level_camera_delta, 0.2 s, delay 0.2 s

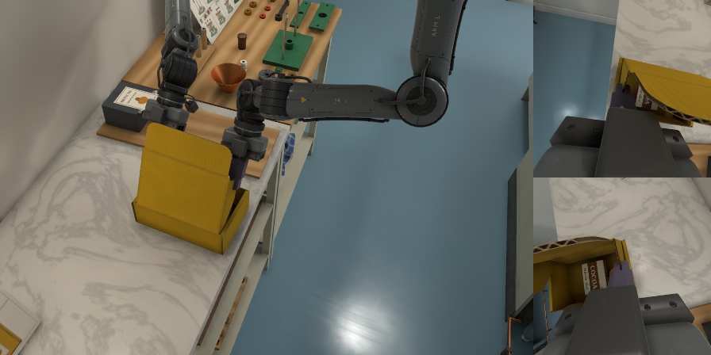R -224 913 858, -28 74 -61, -90 2 44, 2. L -28 912 772, -21 84 -51, -93 -2 36, 2. Base. Camera 1078, 4 75 66, 100 -5 0

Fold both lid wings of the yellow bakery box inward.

R508530517472502511498 L508530519473499513498 B500500500
